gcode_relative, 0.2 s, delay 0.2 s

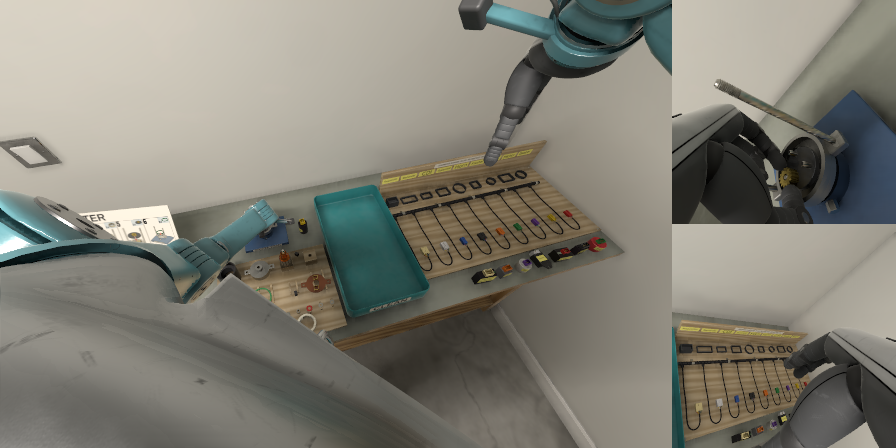R 458 22 577, 0 0 -100, 100 0 0, 96, tips 15 -12 123, 21 106 124, 4 106 125. L 376 560 50, -15 15 -98, -53 -85 -5, 11, tips 18 -28 106, 18 -63 109, 6 -44 67. Base. Camera 76 41 780, 51 33 -79, 55 -84 0

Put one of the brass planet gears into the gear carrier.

T2 G91 G1 X-0.6 Y-0.6 Z10.8 A0.0 B0.0 C0.0 S12.9
